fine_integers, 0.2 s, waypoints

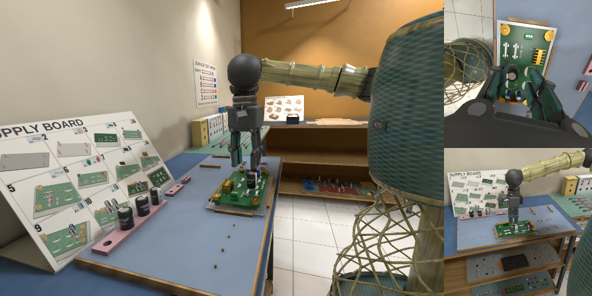R 603 92 126, 0 0 -100, 91 -42 0, 42. Base. Camera 627 648 300, 7 -97 -24, -100 -6 -5
60274,9244,12605,-26436,-16918,-51,4221,0,0,0

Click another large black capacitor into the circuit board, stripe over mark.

64052,11580,13749,-29107,-11767,-63,4506,-5,1,-4
